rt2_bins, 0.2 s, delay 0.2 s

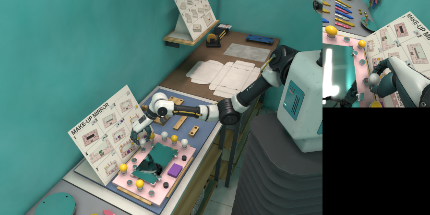R 571 -312 106, 0 0 -100, 98 21 0, 29, tips 15 25 124, 24 68 125, 7 69 125, -10 43 56, -22 41 51. Base. Camera 574 660 1024, -8 -80 -60, -99 13 -3

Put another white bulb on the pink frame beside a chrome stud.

0 128 128 127 128 128 128 219 128 128 128 128 128 128 128 128 128 128 128 128 128 128 128 128 128 128
